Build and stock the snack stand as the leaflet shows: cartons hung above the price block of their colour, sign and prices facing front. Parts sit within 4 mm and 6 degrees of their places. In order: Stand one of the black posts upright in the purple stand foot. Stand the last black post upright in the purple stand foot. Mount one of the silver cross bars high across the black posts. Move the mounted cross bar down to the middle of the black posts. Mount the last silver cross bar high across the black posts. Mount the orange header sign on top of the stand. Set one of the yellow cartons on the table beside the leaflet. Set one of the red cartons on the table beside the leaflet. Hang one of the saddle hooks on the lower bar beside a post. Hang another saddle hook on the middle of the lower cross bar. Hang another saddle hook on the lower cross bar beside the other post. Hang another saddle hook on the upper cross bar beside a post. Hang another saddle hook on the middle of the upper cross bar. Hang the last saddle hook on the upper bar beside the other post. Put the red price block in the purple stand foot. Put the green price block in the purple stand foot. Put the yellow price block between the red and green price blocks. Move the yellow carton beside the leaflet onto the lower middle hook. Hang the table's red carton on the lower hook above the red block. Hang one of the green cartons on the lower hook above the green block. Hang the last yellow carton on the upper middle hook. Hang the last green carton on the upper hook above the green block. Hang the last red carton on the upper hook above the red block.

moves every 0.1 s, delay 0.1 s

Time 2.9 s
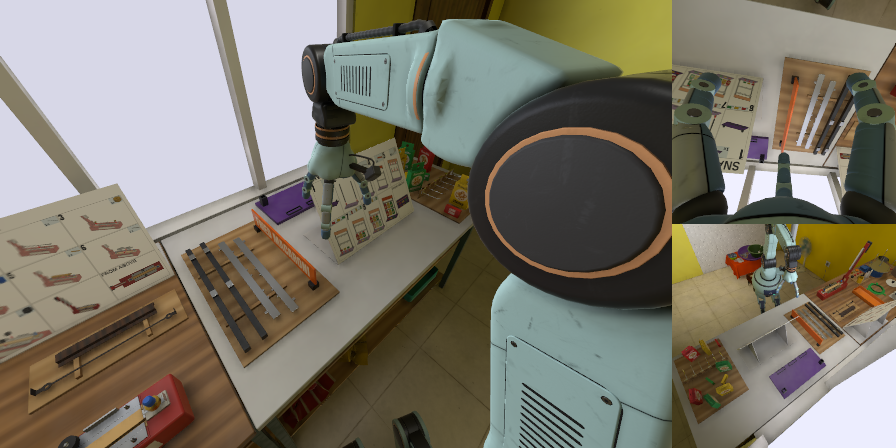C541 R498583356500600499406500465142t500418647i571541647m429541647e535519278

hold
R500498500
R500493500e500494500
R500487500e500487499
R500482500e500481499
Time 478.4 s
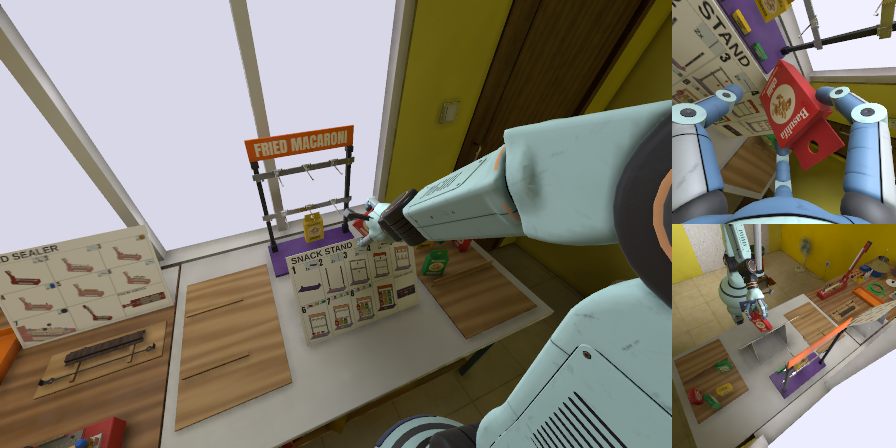C541 R524611374490570570565451558088t500442647i543523647m457522647e543511264

R455490512498483497500
R453494513498483495500e493503518
R453497516498484494500
R453506514497483492500
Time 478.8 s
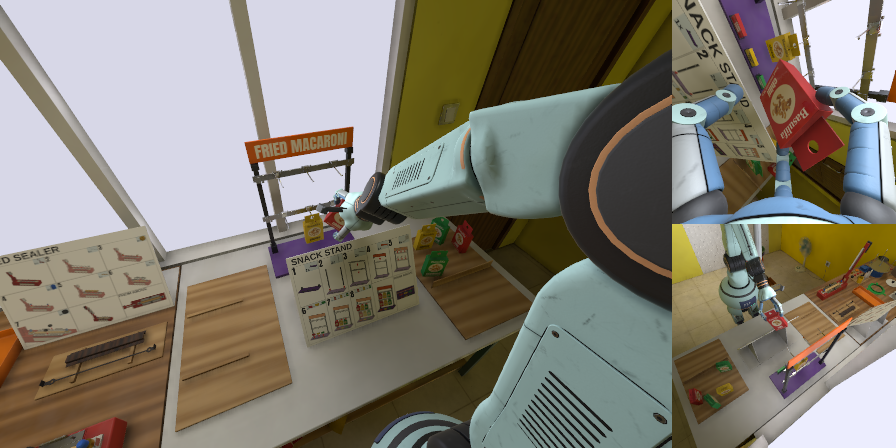C541 R506610379477573564546450573088t500442647i543523647m457522647e542512269

R456501514499484491500
R457512517498484490500
R459520520498485489500
R461525519499485487500
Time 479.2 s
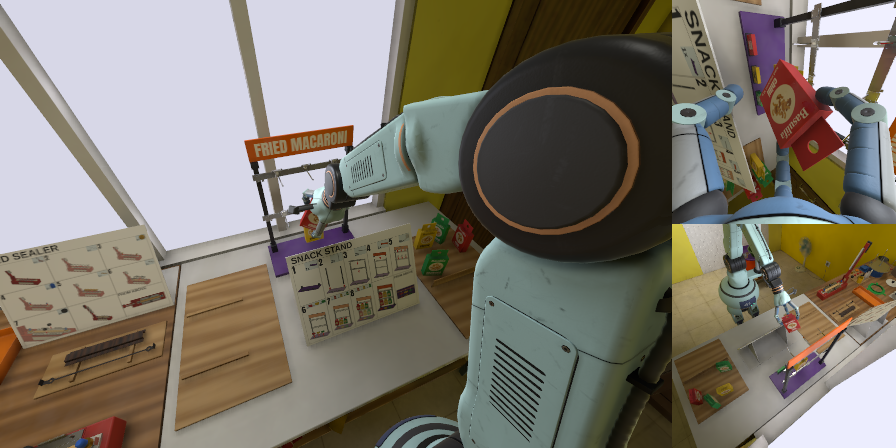C541 R487613386473579555520448583088t500442647i543523647m457522647e535516282

R462531519501485485500
R461539521501484484500
R465548522501485483500
R471554521502487483500
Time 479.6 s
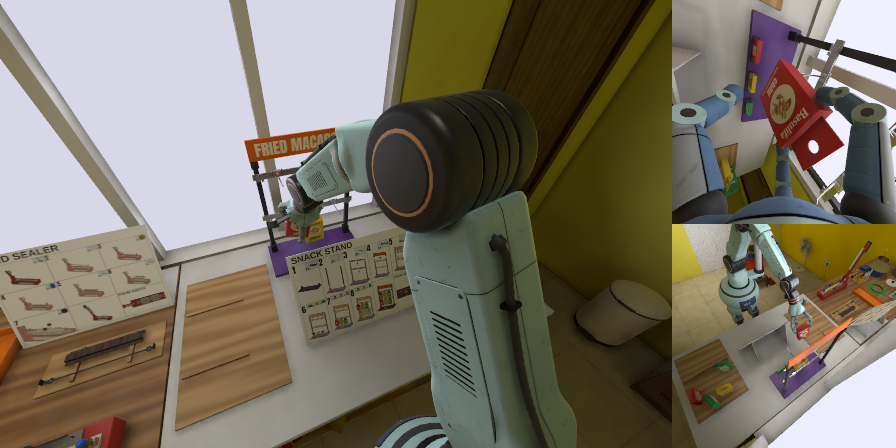C541 R470628395480585550488448584088t500442647i543523647m457522647e522526299

R481553515501490487500
R490551510500493490500
R495541507
R498531505
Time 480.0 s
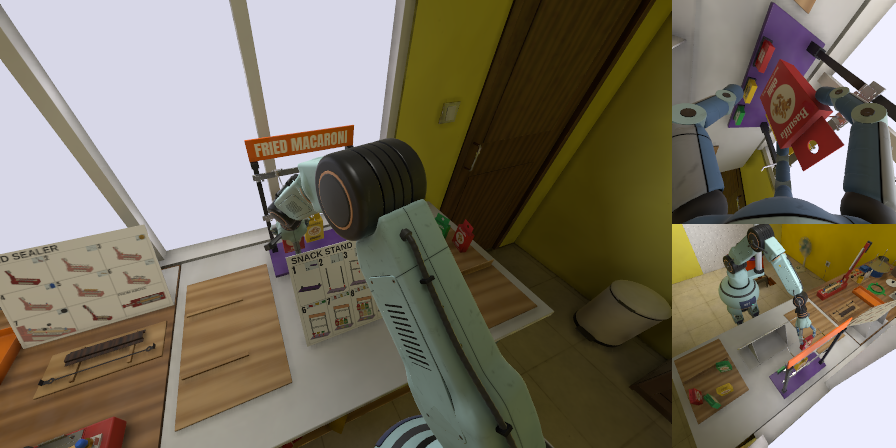C541 R463651401490587548467452581088t500442647i543523647m457522647e509542312

R499519503
R500511502500500500500
R500505501
hold
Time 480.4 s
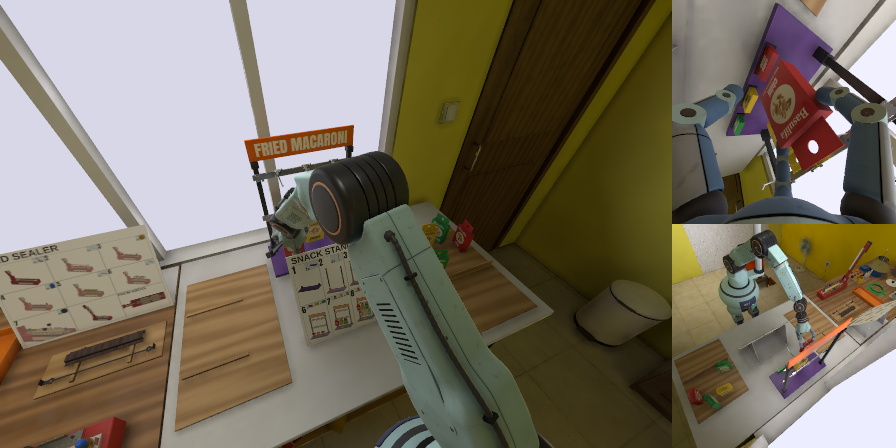C541 R463658402490587548467452581088t500442647i543523647m457522647e506548316

hold
hold
hold
R499500504
R498500508
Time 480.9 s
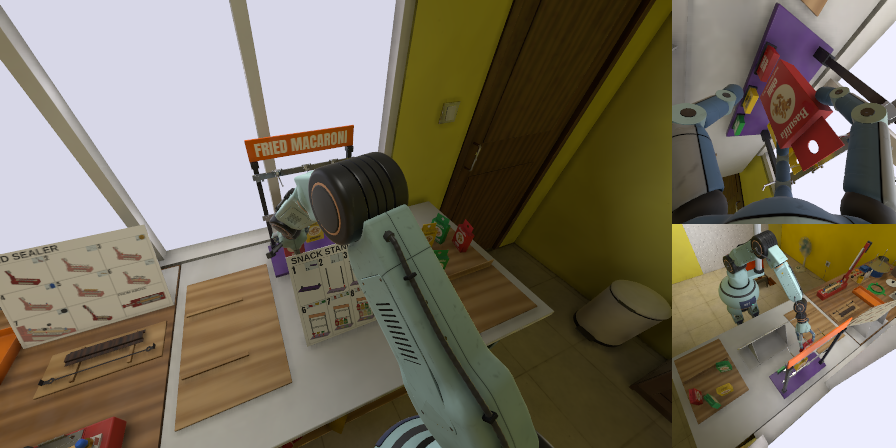C541 R463658402490587548467452581088t500442647i543523647m457522647e506548316

R497500509501499501500
R497500509
R497500508
R497500508
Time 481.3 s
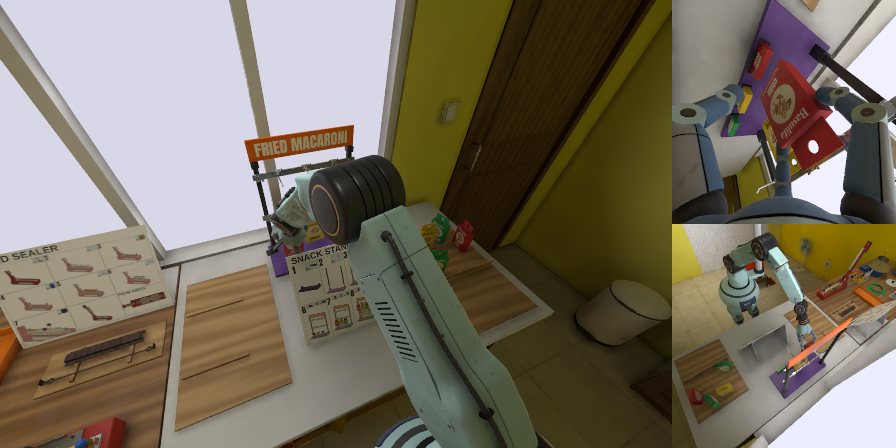C541 R462658406489587548467451581088t500442647i543523647m457522647e506550318

R497501507
R497502508
R497503508
R496503510
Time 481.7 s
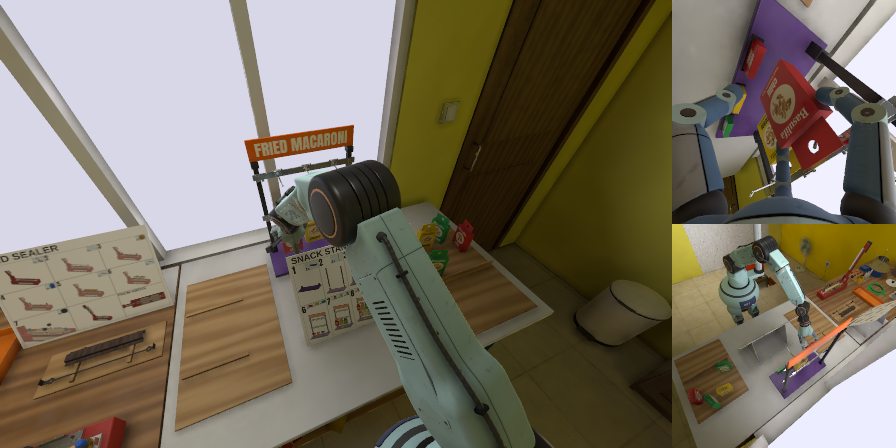C541 R460659409489587548467451581088t500442647i543523647m457522647e505553320

R495502512
R495501513
R495500513
R495501511
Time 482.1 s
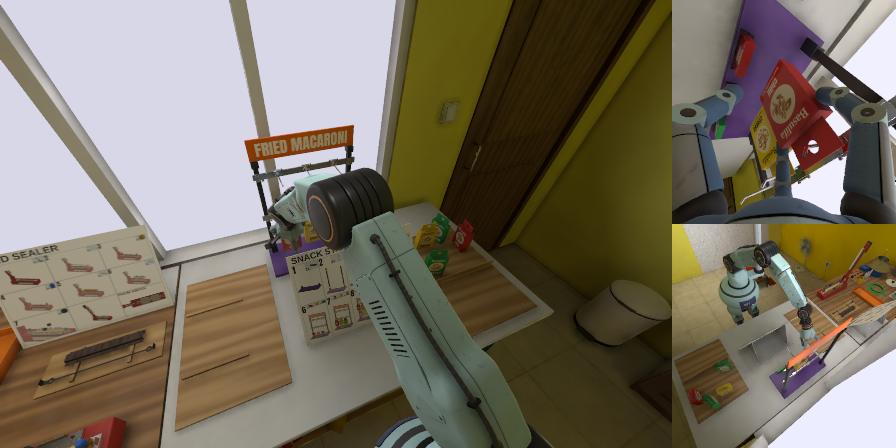C541 R458660414489587548467451581088t500442647i543523647m457522647e504557322

R497502508
R499503504
R499502502
hold
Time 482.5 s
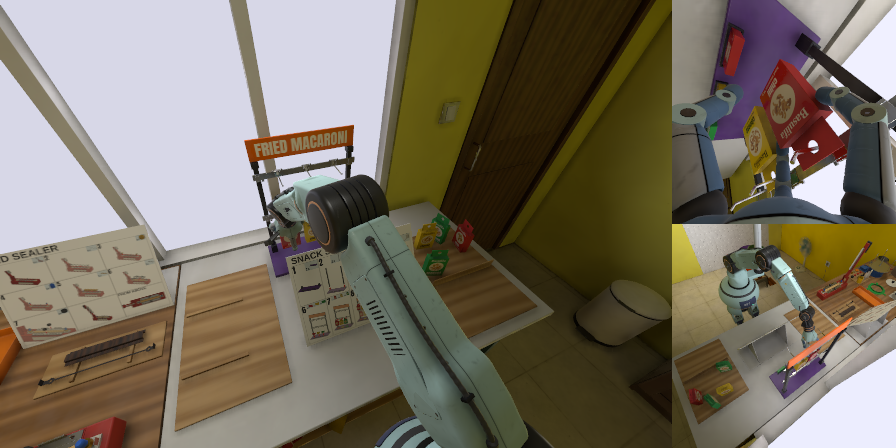C541 R457661417489587548467451581088t500442647i543523647m457522647e503561324

hold
hold
R499500499
R498500499
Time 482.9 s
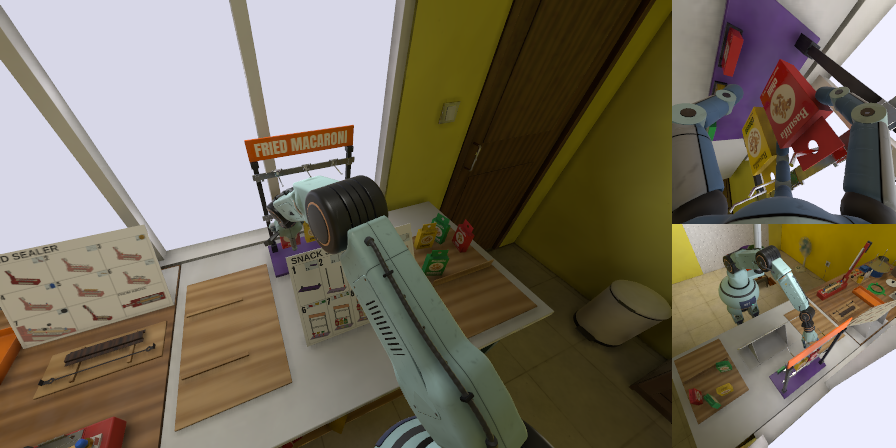C541 R457661418489587549467451580088t500442647i543523647m457522647e503561324

hold
hold
hold
Ri496499500m504499500
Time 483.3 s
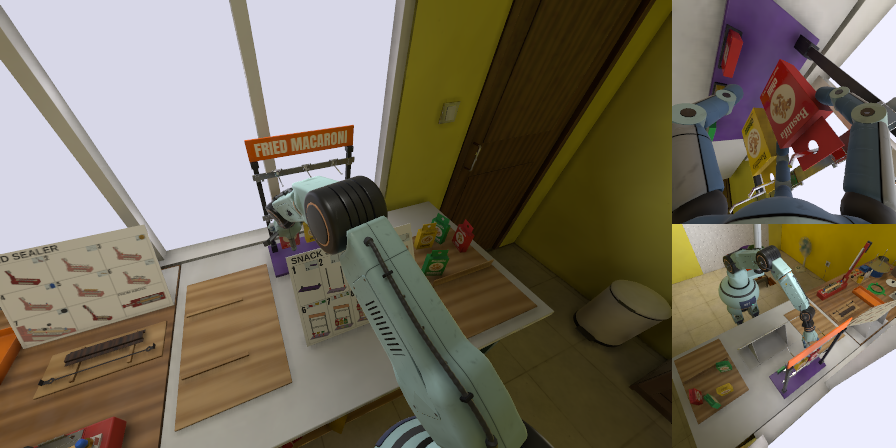C541 R456661417489587549467451580088t500442647i543523647m457522647e503561324

Ri500500501m500500501
Rt500498500i502501500m498501500
Rt500496500i503502500m497502500
R500500499t500499500
Rt500501500
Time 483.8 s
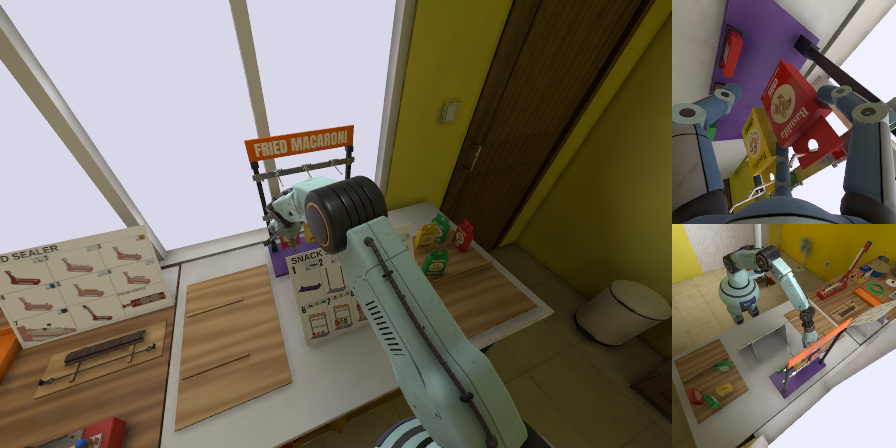C541 R456661417489587549467451580093t500439647i546524648m454523648e503561324

R500500500t500503500i503503499m496504499
Ri503504499m497504499
Rt500502500
hold
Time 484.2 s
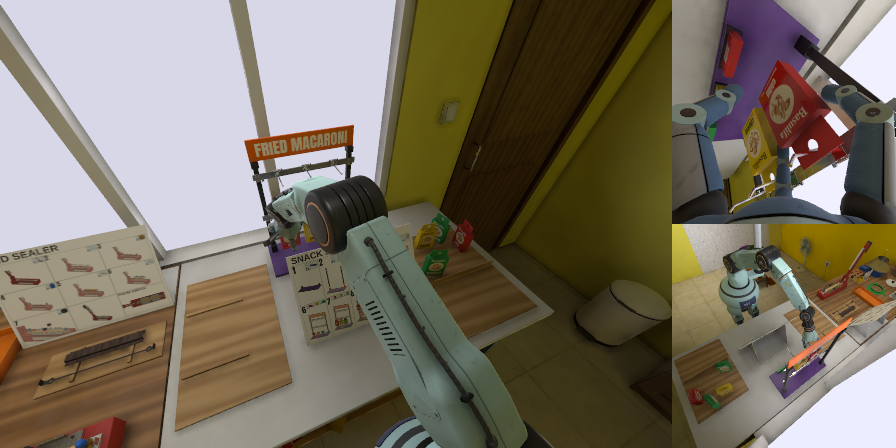C541 R456661417489587549467451580097t500442647i549527647m451527647e503561324

Rm500501500
R500500499
R500499499
R500496500
R501491499
R502485497
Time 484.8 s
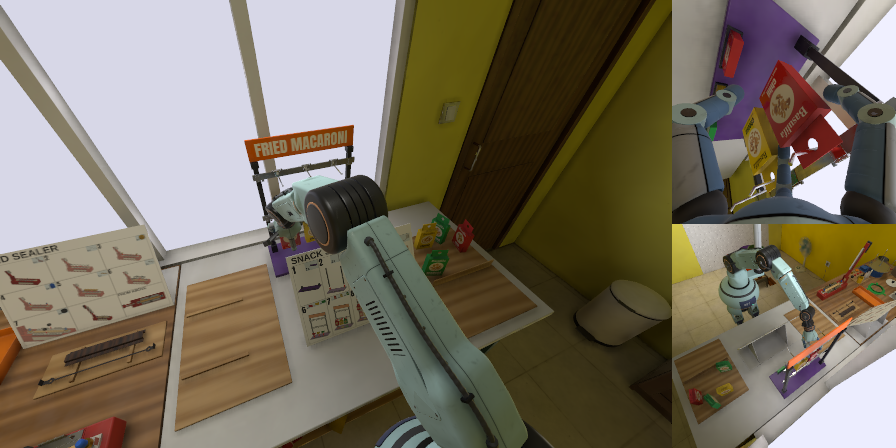C541 R456660417489587549467451580098t500443647i550528647m451528647e503561324

R505481489
R509479477499500499500
R515472468498498497500
R522462465497496496500
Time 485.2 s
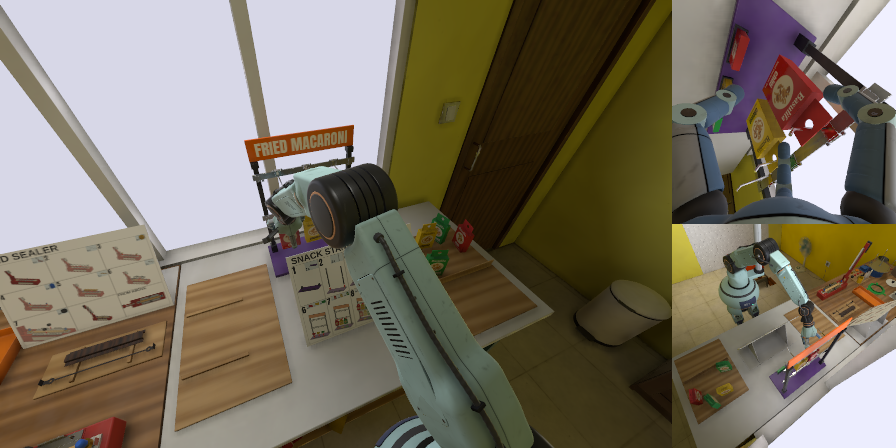C541 R459653412489587548467451580098t500443647i550528647m451528647e505552319

R529453470496496496500
R535450479496496496500
R542452488497497496500
R549456495497498498500
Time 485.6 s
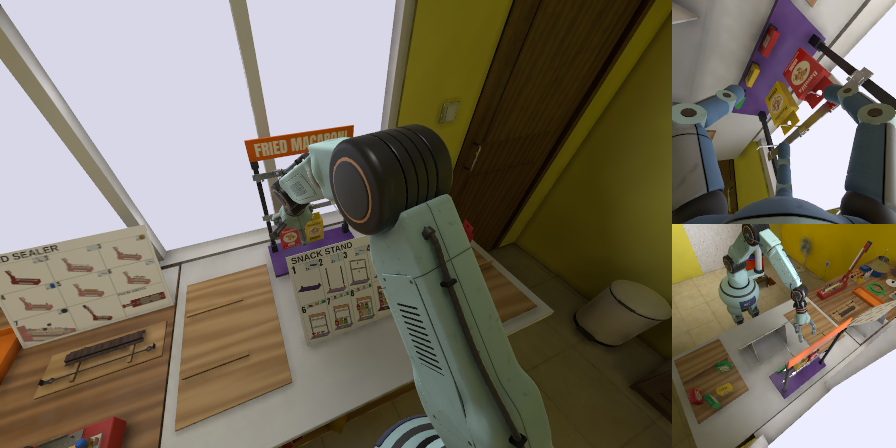C541 R470634400491589545459456580098t500443647i550528647m451528647e515535308

R554463500497500499500
R559469504497501500500
R562475507497502501500
R564482509498504502500
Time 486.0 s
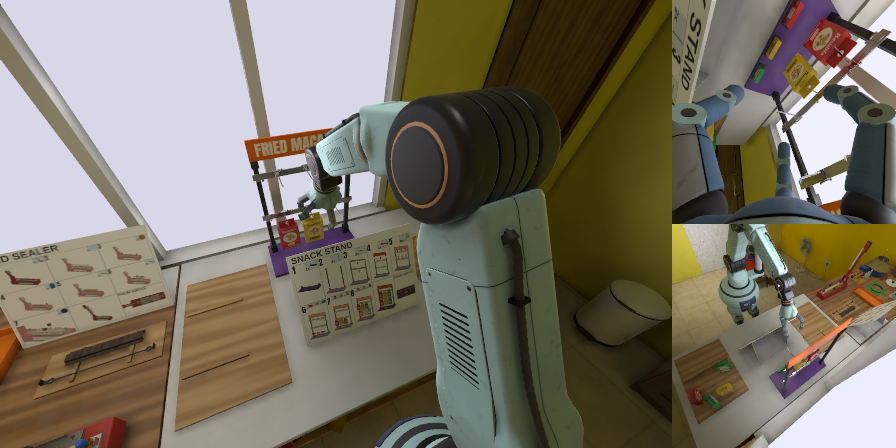C541 R493618399492591542458459581098t500443647i550528647m451528647e528525299

R565489510499505502500
R566494511500505502500
R565501510500506502500
R565506509500507503500
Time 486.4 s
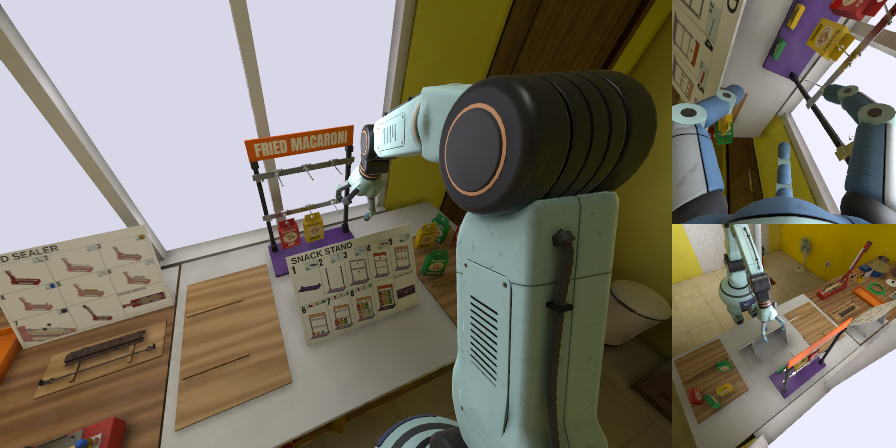C541 R521612403490591541465459584098t500443647i550528647m451528647e539522298

R566511507500507503500
R566515505500508502500
R564520503500508502500
R562525500499507502500
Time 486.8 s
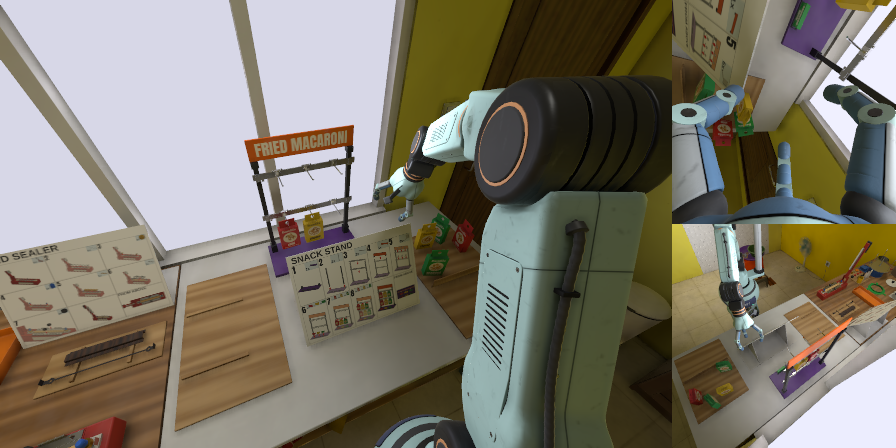C541 R550616406490590542476457587098t500443647i550528647m451528647e548524301

R559530497499507501500
R557535495499508501500
R552539492498507502500
R547544488497506502500
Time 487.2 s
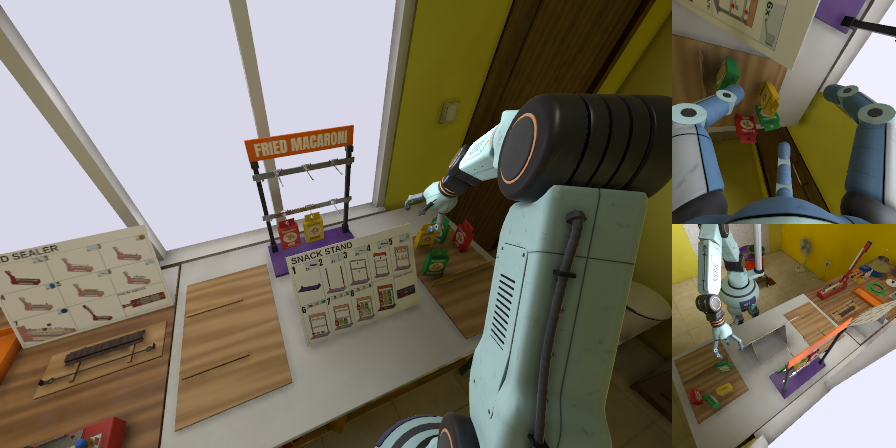C541 R575629405492591541487458590098t500443647i550528647m451528647e558528307

R539550485496506502500
R529555482495505502500
R518554483494503502500
R508550488495501501500
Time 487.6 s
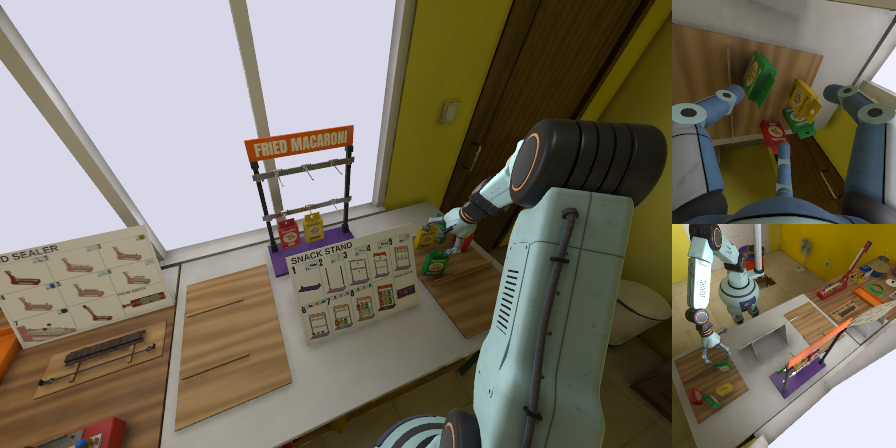C541 R593650398491593536496463593098t500443647i550528647m451528647e569537315

R502540492497501501500
R500524496
R500512498
hold
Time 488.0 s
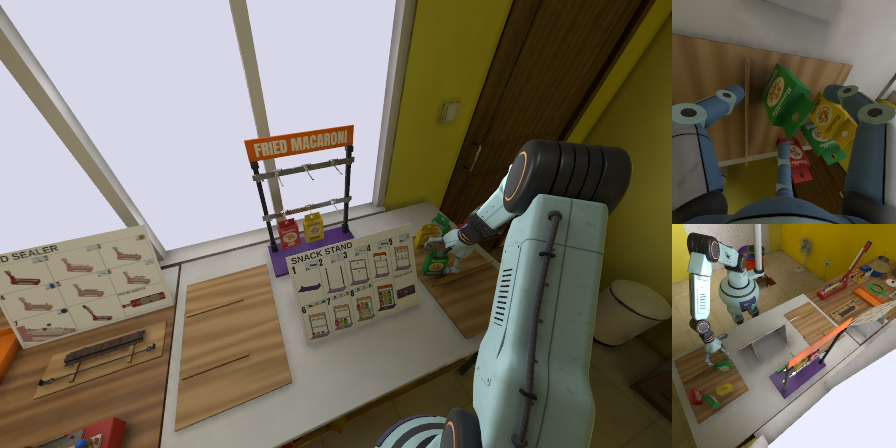C541 R595667394490594532498468595098t500443647i550528647m451528647e573545321

hold
hold
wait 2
R500502501
R500506501
